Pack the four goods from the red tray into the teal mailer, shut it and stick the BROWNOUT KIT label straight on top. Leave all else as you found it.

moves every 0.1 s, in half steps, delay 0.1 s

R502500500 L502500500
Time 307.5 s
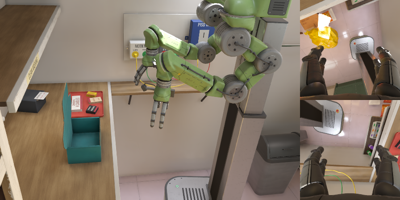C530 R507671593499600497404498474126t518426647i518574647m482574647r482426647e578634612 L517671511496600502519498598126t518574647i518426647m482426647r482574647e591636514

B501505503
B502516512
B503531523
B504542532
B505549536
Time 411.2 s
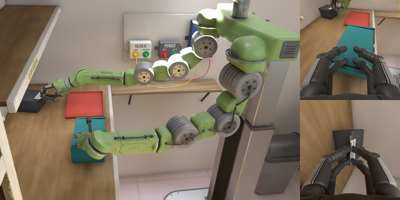C530 R368693583414551506450414504000t518495646i518508646m482506646r482494646e499653580 L443686486467552579593503537015t518515647i518485647m482486647r482516647e536656464

R486462501 Lm500494502
R490458500
R496456499
R505448497t500511495i500490495m500492496r500514493
R528446483500498502500 Lm500493502
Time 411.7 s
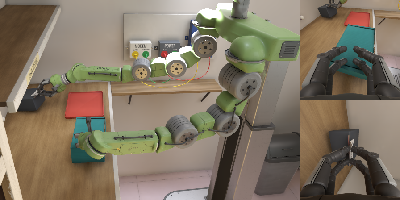C530 R365687583414551506449414503000t518493647i518506646m482505645r482492647e496647580 L443686486468552579593502537015t518515647i518485647m482486646r482515647e536656464

R557448456i500492496m500494497
R580462434500496502500t500514493
R589496425500494498500 Lm500493502
R582512422500494498500 Lm500496501
R580518423500494498500 Lm500498500
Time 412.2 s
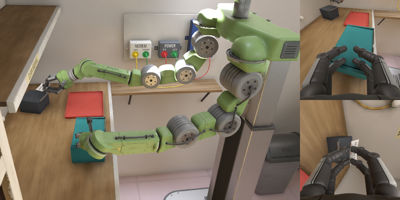C530 R379677572413550503450413502000t519496647i518507646m482506645r482494646e509657575 L444686486468552579593503536015t518515647i518485647m482482648r482515647e536656464

R583516424501494496500
R588510423 Lm500497501
R588508423500496498500
R588508421500494498500 Lm500497501r500501500
R586510423501494496500 Lm500498501
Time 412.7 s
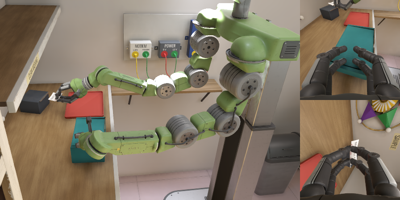C530 R400678551414550500450414500000t519496647i518507646m482506645r482494646e527667569 L443686486468552579593503536015t518515647i518485647m482483647r482515647e536656464

R585512424501494496500
R585512424500494498500 Lm500499501
R588512423500494498500
R588512423501494496500
R587510425501494496500 Lm500499501
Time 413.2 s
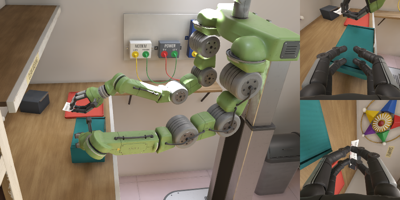C530 R422679531414551495449414497000t519496647i518507646m482506645r482494646e541672566 L443686486467552579593503536015t518515647i518485647m482484647r482515647e536656464

R585512424501494496500
R585512425500494498500
R576512433 Lm500500501
R561508448500496498500
R539506467
